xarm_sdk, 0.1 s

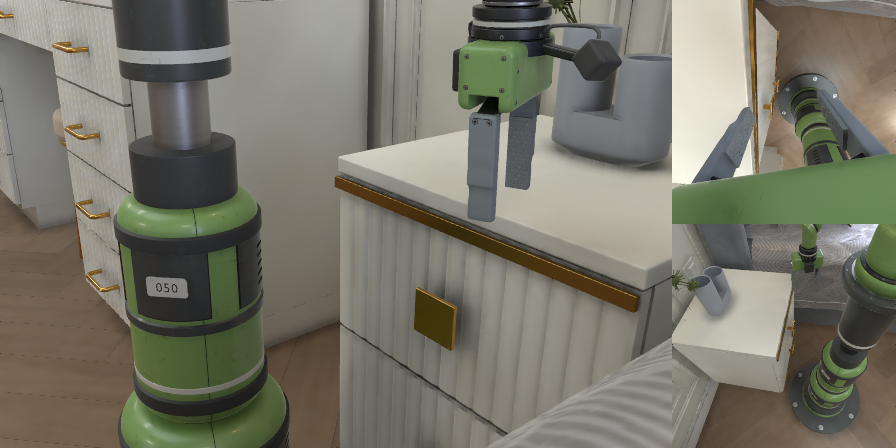R 284 179 292, 1 4 -100, 35 -94 -3, 83. Camera 670 -299 496, -74 56 -37, 60 80 0
arm.set_servo_cartesian([283.5, 179.2, 291.6, -178.2, -1.2, 20.6])
arm.set_gripper_position(678)

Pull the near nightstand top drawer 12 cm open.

arm.set_servo_cartesian([276.3, 154.1, 275.5, -176.8, -2.7, 30.5])
